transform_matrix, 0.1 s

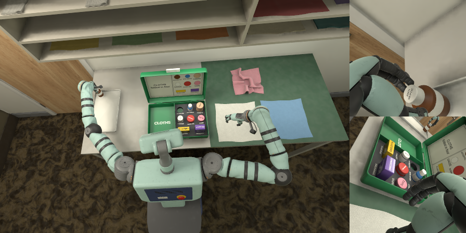R 367 -379 182, 0 0 -100, 46 89 0, 48, tips 13 9 104, 18 69 106, 3 70 105. L 729 530 85, 0 0 -100, -91 -42 0, 36, tips 13 -15 104, 18 -64 105, 3 -64 105. Base. Camera -11 -97 1209, 40 5 -92, -4 -100 -7
right matrix: -0.890 0.456 -0.001 0.367 0.456 0.890 -0.001 -0.379 0.001 -0.001 -1.000 0.182; gripper: 0.048; thumb: 0.013 0.009 0.104; index: 0.018 0.069 0.106; middle: 0.003 0.070 0.105
left matrix: 0.417 -0.909 0.000 0.729 -0.909 -0.417 0.002 0.530 -0.002 -0.001 -1.000 0.085; gripper: 0.036; thumb: 0.013 -0.015 0.104; index: 0.018 -0.064 0.105; middle: 0.003 -0.064 0.105
base: 0.000 0.000 0.000

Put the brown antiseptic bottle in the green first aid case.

right matrix: -0.890 0.456 -0.001 0.367 0.456 0.890 0.000 -0.379 0.001 -0.001 -1.000 0.182
left matrix: 0.417 -0.909 0.000 0.728 -0.909 -0.417 0.002 0.528 -0.002 -0.001 -1.000 0.084
